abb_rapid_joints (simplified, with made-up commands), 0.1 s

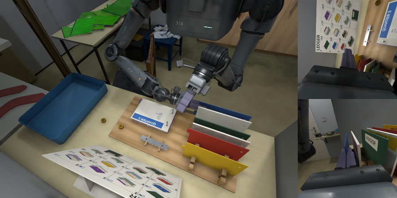R joints 42 30 -88 101 -2 19 -138, 352 153 123, 0 100 0, 100 0 0, 5. L joints 10 0 -23 134 3 -94 104, 495 78 259, 72 -25 -65, -67 0 -74, 0. Torso joints 411. Base. Camera 817 141 704, -55 -33 -77, -43 90 -7
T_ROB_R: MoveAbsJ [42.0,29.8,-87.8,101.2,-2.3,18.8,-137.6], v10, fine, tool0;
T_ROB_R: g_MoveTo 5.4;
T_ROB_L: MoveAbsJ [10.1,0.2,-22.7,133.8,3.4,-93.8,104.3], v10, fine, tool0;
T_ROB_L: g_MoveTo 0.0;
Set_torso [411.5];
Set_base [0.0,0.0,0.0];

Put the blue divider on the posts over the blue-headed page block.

T_ROB_R: MoveAbsJ [43.3,31.9,-86.7,105.3,-3.2,16.9,-135.8], v200, fine, tool0;
T_ROB_R: g_MoveTo 0.0;
T_ROB_L: g_MoveTo 0.1;
